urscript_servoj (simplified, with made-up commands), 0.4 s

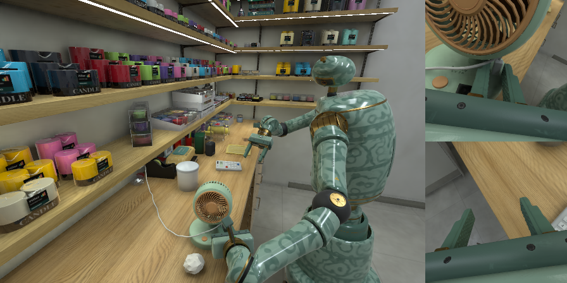R joints 74 3 -73 109 -149 75 -9, 413 198 118, 9 76 -65, 99 -12 1, 70. L joints -12 59 38 51 -85 122 -147, 346 608 42, 64 -72 -27, -75 -66 0, 19. Torso joints 182. Camera 102 1086 526, 49 -80 -34, -85 -52 1
right: servoj([1.2951, 0.0596, -1.2655, 1.8996, -2.5962, 1.3104, -0.1646])
right: rq_move(93)
left: servoj([-0.2075, 1.0230, 0.6665, 0.8843, -1.4891, 2.1300, -2.5732])
left: rq_move(211)
set_torso([0.182])

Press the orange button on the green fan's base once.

left: servoj([-0.2754, 1.0247, 0.7437, 0.8870, -1.4838, 2.1172, -2.5475])
